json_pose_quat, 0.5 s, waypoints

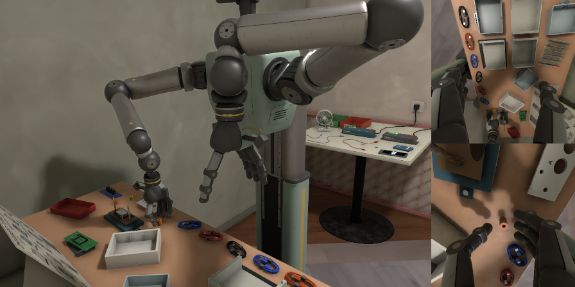R 377 -162 35, -5 -3 -100, -88 -47 6, 39, tips 0 -29 145, 23 27 146, 0 27 147, -23 27 146. L 415 323 349, 1 1 -100, 100 0 1, 126, tips 0 76 145, 23 -74 147, 0 -74 147, -23 -74 147. Base. Camera 812 806 645, -57 -77 -30, -79 61 -5
{"right": {"position": [0.377, -0.162, 0.035], "rotation": [0.026, 0.856, -0.516, -0.016], "gripper": 0.039, "thumb": [0.000, -0.029, 0.145], "index": [0.023, 0.027, 0.146], "middle": [0.000, 0.027, 0.147], "ring": [-0.023, 0.027, 0.146]}, "left": {"position": [0.415, 0.323, 0.349], "rotation": [0.002, 0.707, 0.708, 0.005], "gripper": 0.126, "thumb": [0.000, 0.076, 0.145], "index": [0.023, -0.074, 0.147], "middle": [0.000, -0.074, 0.147], "ring": [-0.023, -0.074, 0.147]}, "base": [0.000, 0.000, 0.000]}

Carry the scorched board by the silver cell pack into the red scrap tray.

{"right": {"position": [0.385, -0.169, 0.125], "rotation": [0.029, 0.851, -0.524, -0.018]}, "left": {"position": [0.414, 0.323, 0.349]}}
